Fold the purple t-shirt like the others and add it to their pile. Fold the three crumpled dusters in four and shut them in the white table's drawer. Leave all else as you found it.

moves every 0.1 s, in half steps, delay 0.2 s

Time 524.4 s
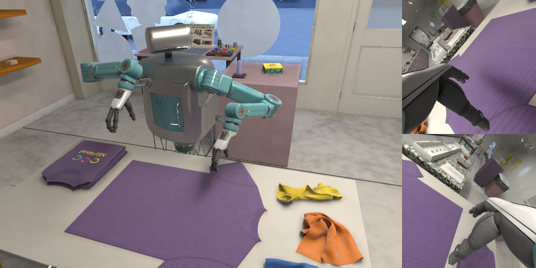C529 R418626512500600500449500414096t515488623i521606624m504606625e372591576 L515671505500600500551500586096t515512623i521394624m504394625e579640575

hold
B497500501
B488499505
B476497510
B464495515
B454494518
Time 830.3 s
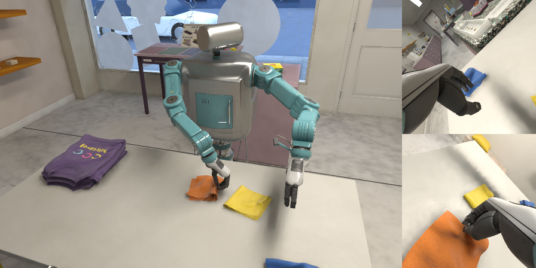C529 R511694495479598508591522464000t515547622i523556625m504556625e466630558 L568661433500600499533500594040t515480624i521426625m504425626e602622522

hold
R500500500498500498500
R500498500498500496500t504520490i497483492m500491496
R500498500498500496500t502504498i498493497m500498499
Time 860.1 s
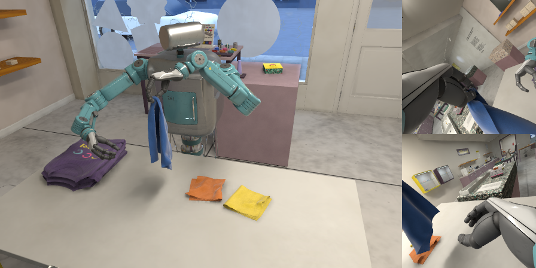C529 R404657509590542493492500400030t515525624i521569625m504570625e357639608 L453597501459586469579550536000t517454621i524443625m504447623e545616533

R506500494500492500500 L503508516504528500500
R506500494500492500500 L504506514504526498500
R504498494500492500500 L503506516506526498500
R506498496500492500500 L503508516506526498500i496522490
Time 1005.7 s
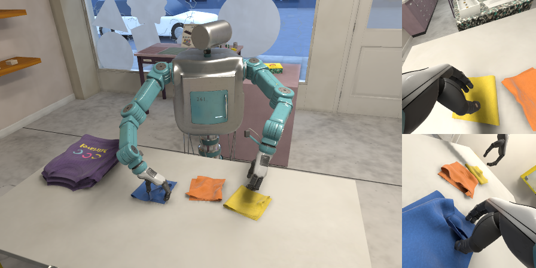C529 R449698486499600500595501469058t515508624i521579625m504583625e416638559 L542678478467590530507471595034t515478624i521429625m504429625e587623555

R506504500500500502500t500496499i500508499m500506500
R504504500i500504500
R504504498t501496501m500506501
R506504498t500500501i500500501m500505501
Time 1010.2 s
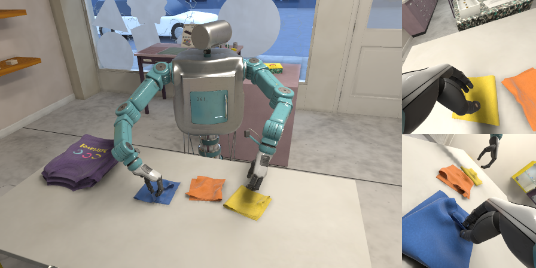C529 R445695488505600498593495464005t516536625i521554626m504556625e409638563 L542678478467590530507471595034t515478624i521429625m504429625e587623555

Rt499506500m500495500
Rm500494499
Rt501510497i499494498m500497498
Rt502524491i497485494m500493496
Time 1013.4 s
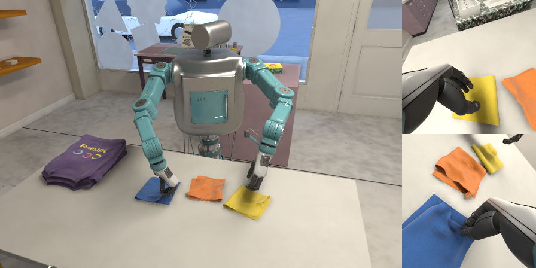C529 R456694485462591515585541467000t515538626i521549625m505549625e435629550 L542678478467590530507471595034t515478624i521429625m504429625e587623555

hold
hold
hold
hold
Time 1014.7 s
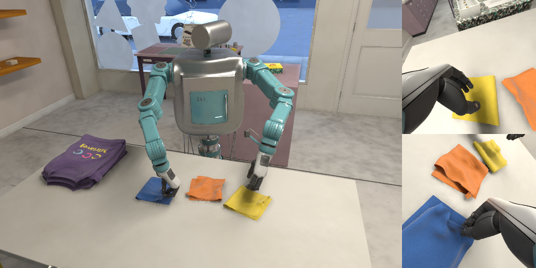C529 R457695485461591515585542467000t515538625i521550626m506550625e437629550 L542678478467590530507471595034t515478624i521429625m504429625e587623555

R504500500498500496500t501500499i500504499m499505501
R504500498498500494500t501494499i500509499m499508500
R504498498498500494500t500497500i500503500m500503500
R506498498498500494500t500492500i500507501m500507500
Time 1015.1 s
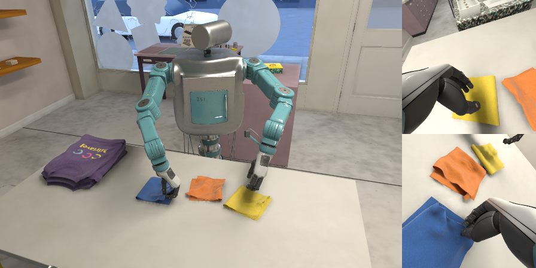C529 R458695484464592514586538466004t515538624i521557625m504557625e436629550 L542678478467590530507471595034t515478624i521429625m504429625e587623555

R506498498498500494500t500496500i500502501m501503500
R508498498498500494500t500495500i500504500m500505500
R510498496496500492500m500502500
R512498496496500492500t500497500i500503500m500503500
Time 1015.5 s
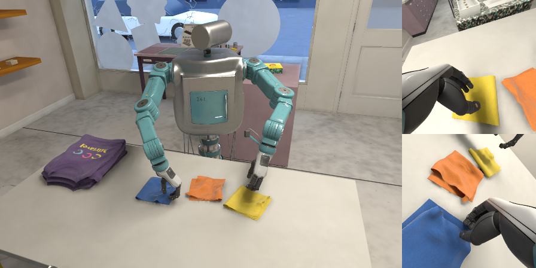C529 R460694484469594513588534466017t515531624i521563625m504563625e434630551 L542678478467590530507471595034t515478624i521429625m504429625e587623555

R512498496496500492500t500497500i500503500
R514498494496500492500
R514496494496500490500t500498500m500502500
R514494496496500490500m500501500
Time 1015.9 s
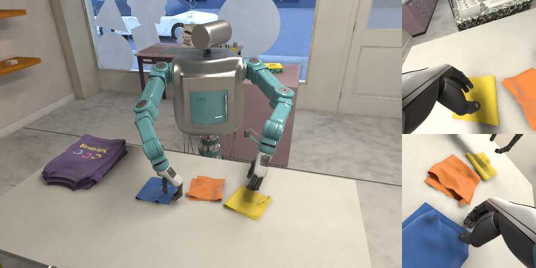C529 R462694483474596510590528465023t515528624i521566625m504566625e433631551 L542678478467590530507471595034t515478624i521429625m504429625e587623555

R510488498496500492500t500499500i500501500m500501500
R508478500496502492500
R504466500496504492500t500499500i500501500m500501500e468490503
R498460506498504490500
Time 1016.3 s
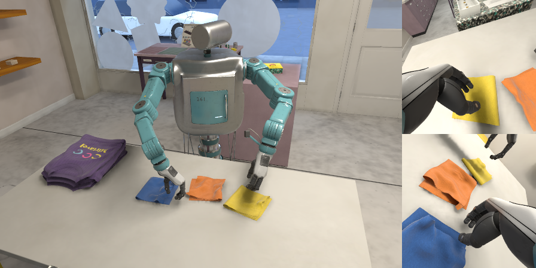C529 R465693482480598508591521465026t515527624i521567625m504567625e432631551 L542678478467590530507471595034t515478624i521429625m504429625e587623555

R490460512498506492500t500498500i500502500m500502500
R475468521496512494500
R463474533496520494500t500498500
R453478540498524494500m500501500
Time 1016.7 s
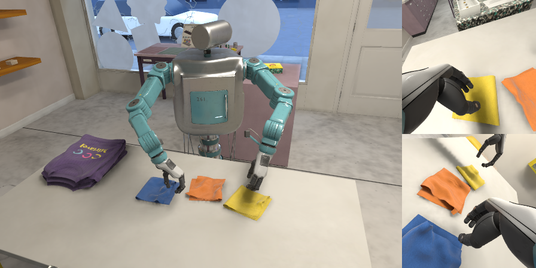C529 R465685483486599506591515461028t515526624i521568625m504568625e423630553 L542678478467590530507471595034t515478624i521429625m504429625e587623555

R448480544498524496500t500498500i500501500m500501500
R448482546496524496500
R448484548498524496500i500502500m500502500
R446484546498524496500m500501500
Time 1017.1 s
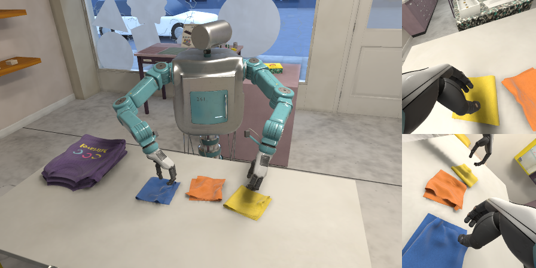C529 R454679492491599505583510444031t515524624i522570625m504570625e401631565 L542678478467590530507471595034t515478624i521429625m504429625e587623555

R446484546498522496500t500499500m500502500
R446482546498522496500m500501500
R446482546498524498500t500498500i500501500m500502500e446474560
R446482546498524498500m500501500
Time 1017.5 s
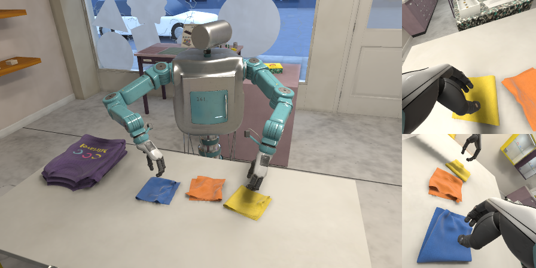C529 R445676501494600504573507432034t515523624i522571625m504571625e390629575 L542678478467590530507471595034t515478624i521429625m504429625e587623555

R448482546498524496500t500498500i500502500m500501500
R448484546498524496500
R446484546498522496500t501498500i500502500m500501500
R446482546496522496500m500501500
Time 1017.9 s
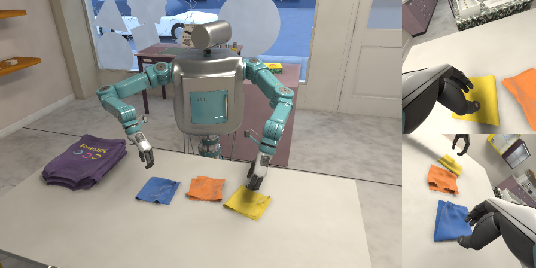C529 R433672511497600502560504420037t515521624i522573625m504573625e380624589 L542678478467590530507471595034t515478624i521429625m504429625e587623555

R451484542498522496500
R469490527500514498500
hold
hold
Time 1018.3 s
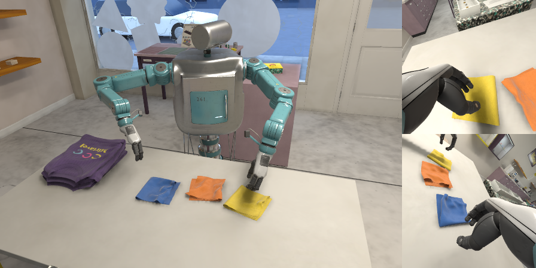C529 R422668522500600500544500410040t515519624i522574625m504574625e372615605 L542677478467590530507471595034t515478624i521429625m504429625e587623555

R500500498500500500500
R500500500 L502498504i500499500m500499500
L515498523494500496500
L531498541488502492500t501502500i500498500m500498500
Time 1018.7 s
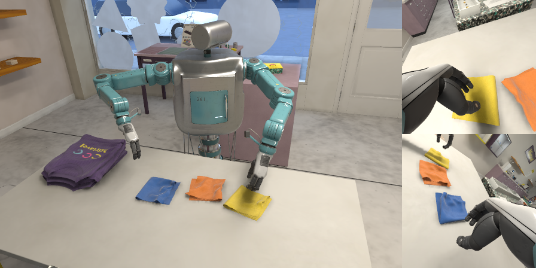C529 R421668522500600500544500410040t515519624i522574625m504574625e372615605 L542678478467590530507471595034t515478624i521429625m504429625e587623555

L538498553486502492500m500499500
L536496557486502494500m500498500
L534496555488502492500t500501500m500499500
L534498555488502492500t500502500i500499500m500498500
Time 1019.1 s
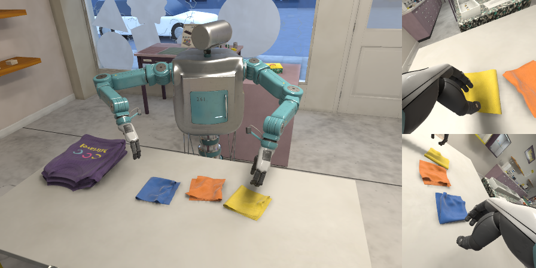C529 R421668522500600500544500410040t515519624i522574625m504574625e372615605 L548677485471593523506478597037t515479624i521427625m504427625e601623560

L534498555488502492500m500499500
L536496555488502492500t500502500i500498500m500499500
L536496553486502492500m500499500
L536498553486502492500t500502500i500498500m500498500e548488552
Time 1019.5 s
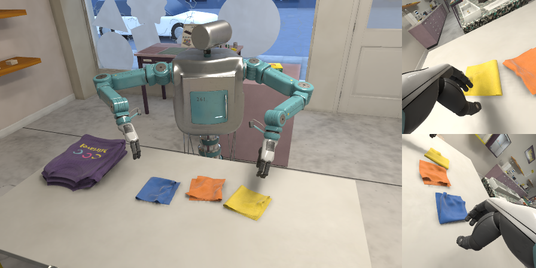C529 R421668522500600500544500410040t515519624i522574625m504574625e372615605 L556677497477596514506487599040t515481624i521426625m504425625e615623570

L534500555488502492500
L534500557488502492500
L534506561488504494500
L534508563486506496500i500499500
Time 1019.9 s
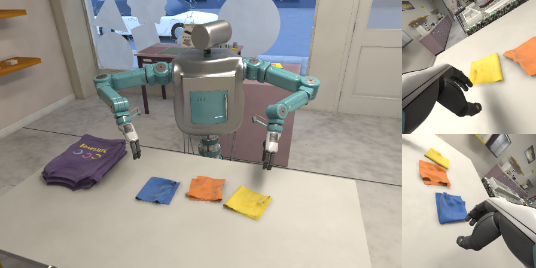C529 R421668522500600500544500410040t515519624i522574625m504574625e372615605 L564676510485599503507498600044t515483624i521424625m504423625e628621585

L534512567484506495500
L534514569484506495500t500501500m500499500
L532514569484508497500
L532514569484508497500i500499500
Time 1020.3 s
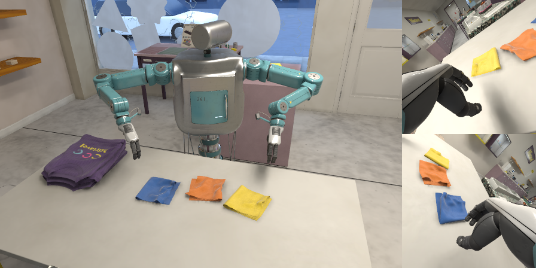C529 R421668522500600500544500410040t515519624i522574625m504574625e372615605 L571678521488599493510508599045t515483624i521423625m504423625e635620596

L532516569486506498500
L532516569486506496500t500501500
L534514567484506495500
L534514567484506495500m500499500
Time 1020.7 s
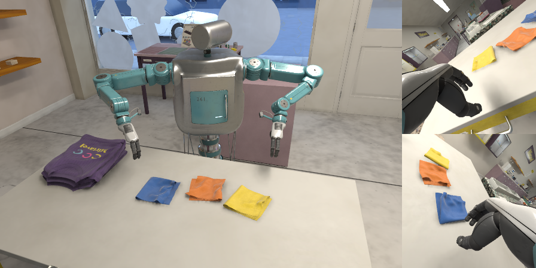C529 R421668522500600500544500410040t515519624i522574625m504574625e372615605 L578680536490598482516520597046t515484624i521423625m504422625e640617614

L534516569484508497500
L530514565486508498500
L517508541492504498500
L506502514496502498500
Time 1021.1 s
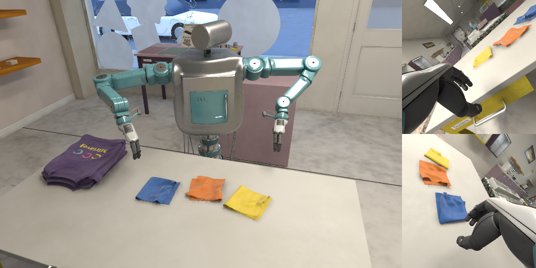C529 R421668522500600500544500410040t515519624i522574625m504574625e372615605 L586684552491595469522532592047t515484624i521422625m504422625e641606632

hold
L502500498500500500500
hold
hold
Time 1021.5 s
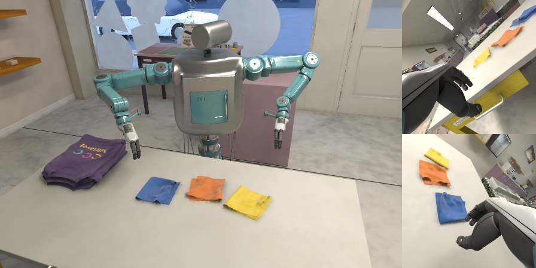C529 R421668522500600500544500410040t515519624i522574625m504574625e372615605 L588684555492594467523534591047t515484624i521422625m504422625e641606634

L508518500494502502500t500499500
L516534501488504504500
L520540503486504504500t500495500i500502500m500502500
L520542503488504504500t500499500
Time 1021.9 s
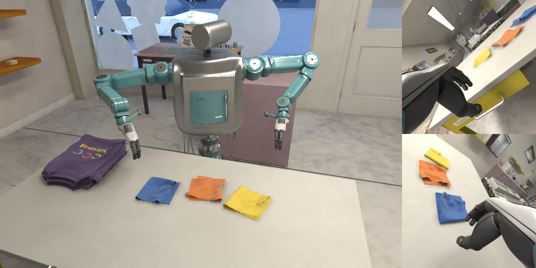C529 R421668522500600500544500410040t515519624i522574625m504574625e372615605 L589687555490593464524537590047t515484624i521422625m504421625e641607633

L520542503488504504500t500494500i500504500m500503500
L520540503486506504500t500500501i500501500
L520540505486506504500t500496500i500502500
L520540505488504504500t500501500i500499500
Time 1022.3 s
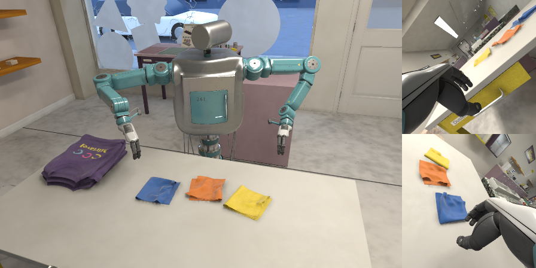C529 R421668522500600500544500410040t515519624i522574625m504574625e372615605 L593694555487589457525545586042t515481624i521424625m504423625e642610630

L518540503488504504500i500501500m500501500
L518538501488504504500
L510524502492504504500
L504508500
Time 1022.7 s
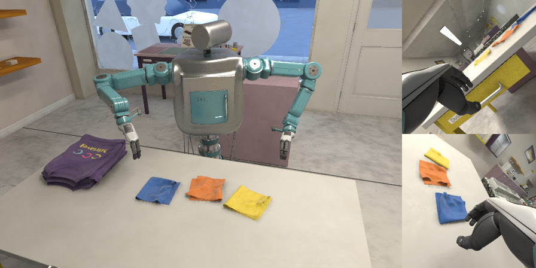C529 R421668522500600500544500410040t515519624i522574625m504574625e372615605 L597703555483584449527554580040t515480624i521425625m504425625e641616625

hold
L500500500
L498502498t500499500i500501500m500502500
L496508488t500495500i500502500
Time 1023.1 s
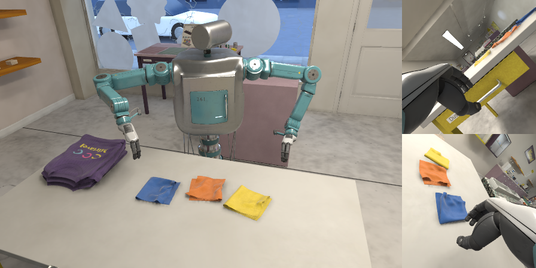C529 R421668522500600500544500410040t515519624i522574625m504574625e372615605 L598706556480582446527557577040t515480624i521426625m504425625e641619623

L495514478498500500500t500498500i500501500m500502500
L493518472496500500500t500495499i500503500m500502500e493524466
L493520472496500502500t501487497i500508499m500505499
L495518470496498502500t500499500i500503500m500503500
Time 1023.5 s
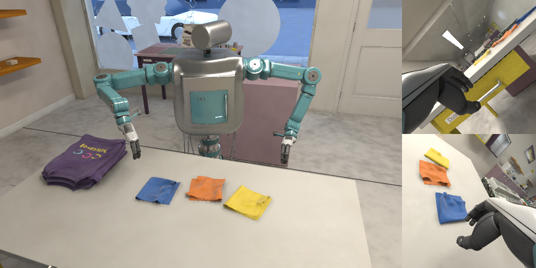C529 R421668522500600500544500410040t515519624i522574625m504574625e372615605 L597708552480581445527558577035t515478624i521428625m504427625e640622618

L495520472t500494499i500504499m500503499
L493520472496500500500t499504502i500499501m500501501
L493518474t500496500i500503500m500502500
L495518480498500500500t501487497i500509498m500505499
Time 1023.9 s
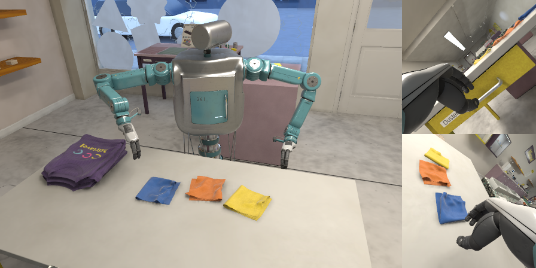C529 R421668522500600500544500410040t515519624i522574625m504574625e372615605 L596712547480580443526560576025t515472623i521433625m504431625e639626614

L495518484t500502500i500499500m500501500
L494518486m500499500
L496518488
L496518488
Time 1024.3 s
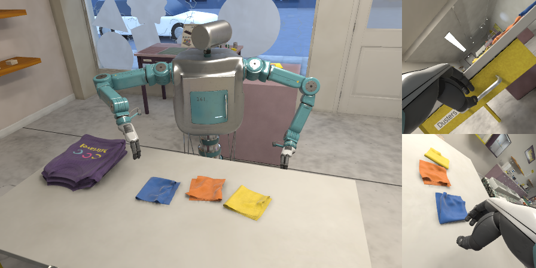C529 R421668522500600500544500410040t515519624i522574625m504574625e372615605 L595716542480579442526562574017t515467623i521436624m504434625e636631608

L496516488
L496516486
L496516488
L496510494
